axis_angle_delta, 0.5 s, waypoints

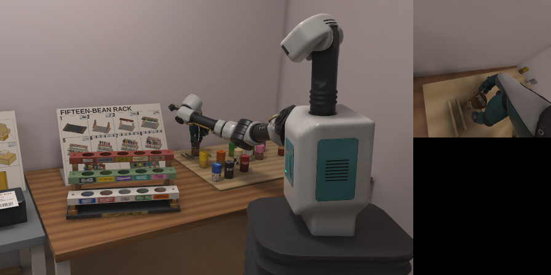R 313 -813 76, 0 0 -100, -36 -93 0, 51, tips 15 13 125, 24 79 125, 6 80 125, -10 41 66, -22 39 60. Base. Camera 346 937 612, -4 -96 -28, -100 3 4

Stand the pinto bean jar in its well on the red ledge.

position: 0.0 0.0 -0.8; rotation: -0.99 0.08 0.10 0.6; gripper: 3.5; thumb: 0.0 0.8 0.0; index: 0.0 -1.0 0.0; middle: 0.0 -1.0 0.0; ring: 0.0 0.0 0.0; little: 0.0 0.0 0.0
